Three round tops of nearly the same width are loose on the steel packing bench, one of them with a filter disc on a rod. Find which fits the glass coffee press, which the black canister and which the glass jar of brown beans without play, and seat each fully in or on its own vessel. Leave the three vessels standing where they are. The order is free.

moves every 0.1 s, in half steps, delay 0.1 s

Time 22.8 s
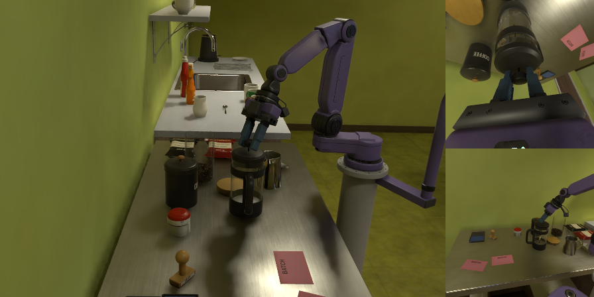C521 R516602532465586462574500433031e588525586

hold
R502516501
R502520501
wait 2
R503512503
R503506503
R502504501
hold
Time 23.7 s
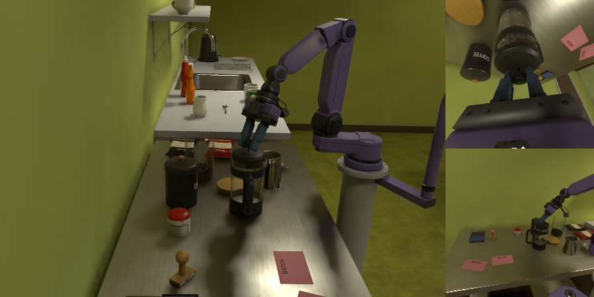C521 R516602532466586462574500433031e588525586

hold
hold
R500500500500500500500
hold
hold
hold
R500500500500500500519
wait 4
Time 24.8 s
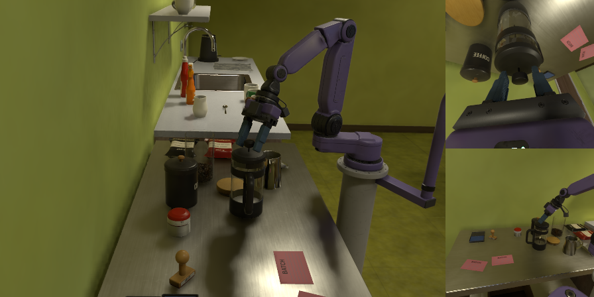C521 R517602532466586463574500433050e588525586

hold
R505492506501500498540
R509482511501500498540
R513466519502502499515
R517458528503502497500
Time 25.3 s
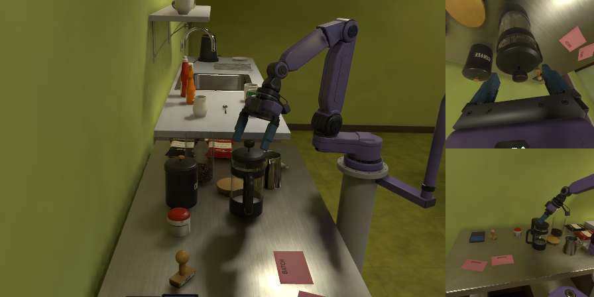C521 R518599534467587463574500433090e590525587

R510472551507502492500
R498494575510504488500
R488514588513506485500
R481532595515508484500
R483552591515508484500
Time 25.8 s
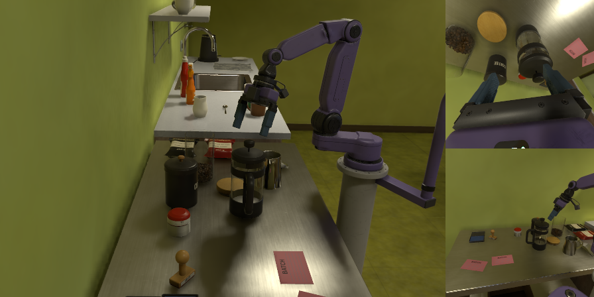C521 R518595549473592471572499430094e594525591

R485568577515508484500
R488584559518508482500
R493596544518508482500
R498600529515508484500
R500600519515508484500
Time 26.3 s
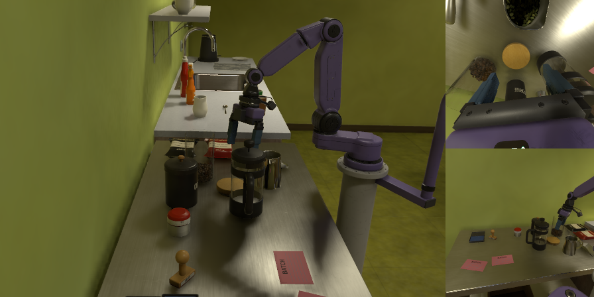C521 R515618569489599488565498424094e578525589

R503594511515506486500
R505582506512506487500
R503558503509504492500
R499534502505502497500
R500516500
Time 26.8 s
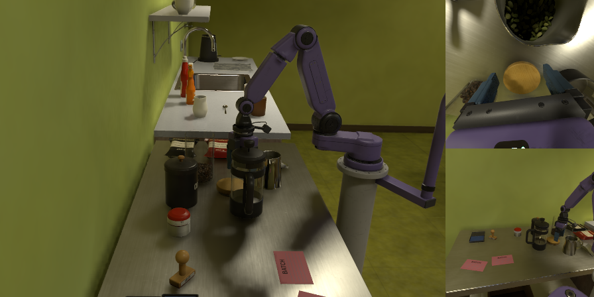C521 R515640572500600499561500421094e557530582

hold
hold
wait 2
R499512502501500498500
R499526502
R496536499
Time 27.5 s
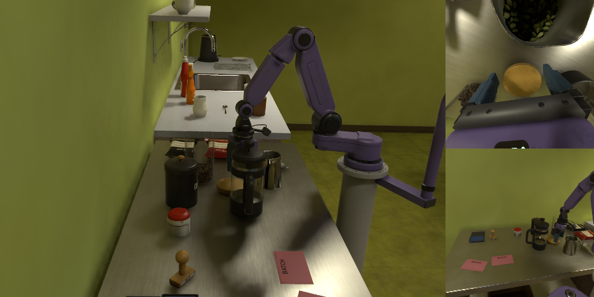C521 R515642572500600500561500421094e555531581

R495538496
R492524493
R490510493
hold
R499500498
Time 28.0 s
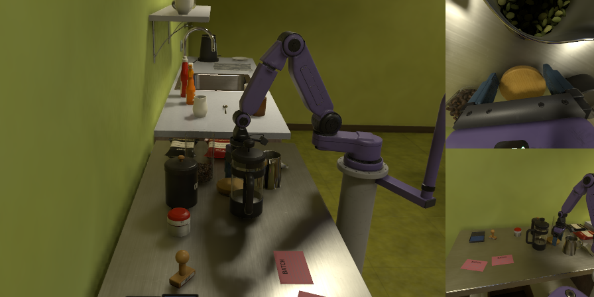C521 R514649571501600500561500421094e548535579

hold
hold
R500500500500500500490
hold
hold
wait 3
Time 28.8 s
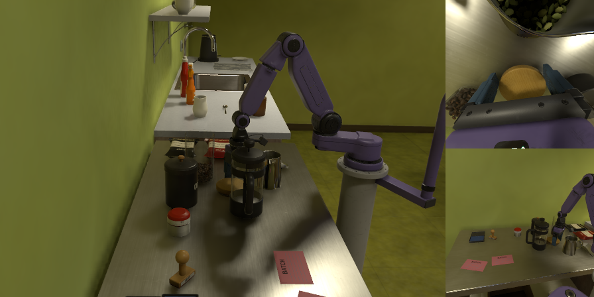C521 R513649570501600500561500421093e547535579

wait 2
R500488500
R500472500
R500446500
R500424500
R498408501
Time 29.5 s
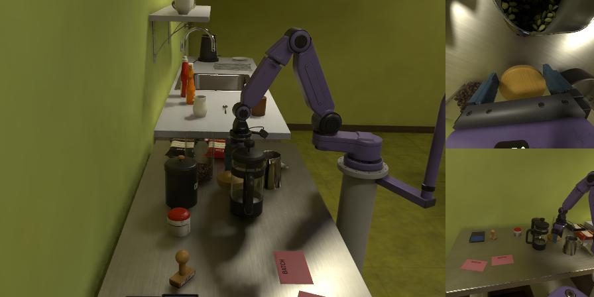C521 R513641570500600500561500421093e553532580

R494400505
R489398509
R481400515
R470404522
R461410532
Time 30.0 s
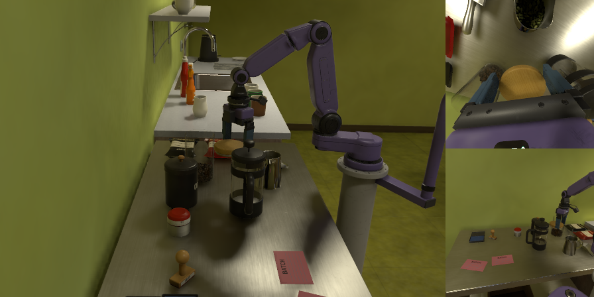C521 R510613573500600500561500421093e569526584

R447426542
R434442551
R426466559
R426488559499500502500
R442520547
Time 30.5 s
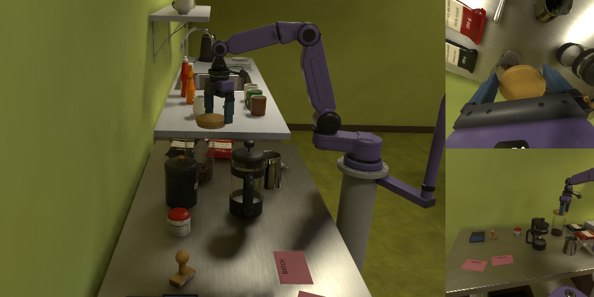C521 R494597586501600500561499421093e561528588

R461544532
R481546515
R494534506
R499516502
R500504500
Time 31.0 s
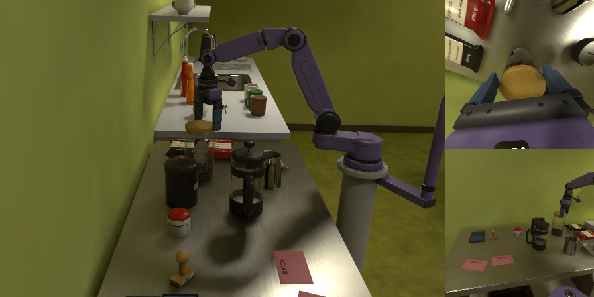C521 R486606592500600500561500421093e552533591

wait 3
R500504500
R500508500
R499512502
R499514502
R500514500
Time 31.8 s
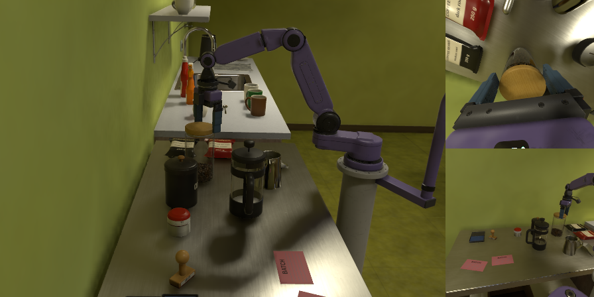C521 R486608592500600500561500421093e551533591

R500514500
R500514500
R500512500
R500508500
R501504498
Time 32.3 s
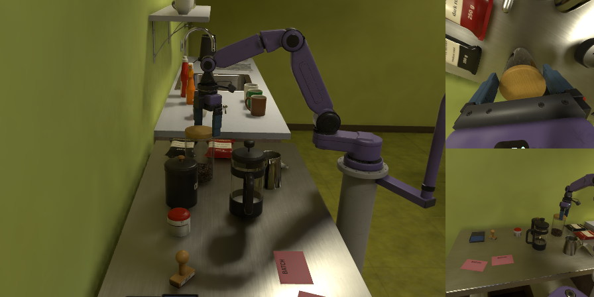C521 R486611592500600499561500421093e551533591

hold
hold
R500500500
hold
hold
hold
R500500500500500500510
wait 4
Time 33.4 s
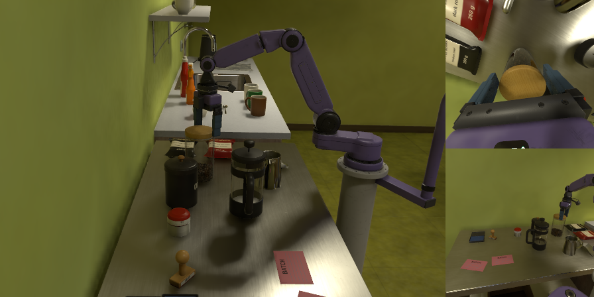C521 R486611592500600500561500421094e550533591

hold
R502494501
R504484501
R507464504
R512446508
R522434509
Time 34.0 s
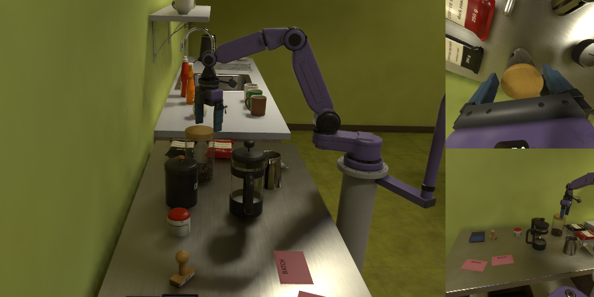C521 R487605593500600500561500421094e552532591

R532428506
R535434500
R537450497
R528468496
R518482497
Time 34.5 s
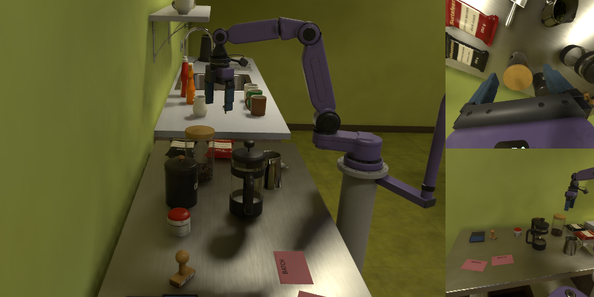C521 R496589594500600500561500421094e563528591

R509492499
R502498501
hold
hold
R500500500
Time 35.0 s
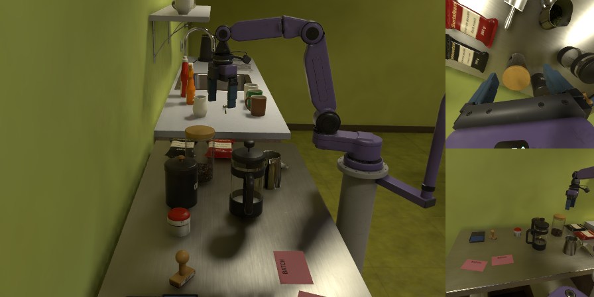C521 R498587593500600500561500421094e565527591

hold
hold
hold
hold
hold
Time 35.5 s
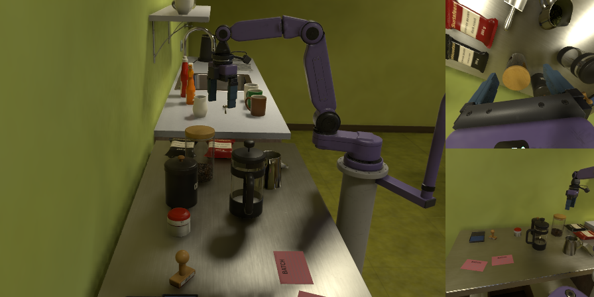C521 R498587593500600500561500421094e565527591

done
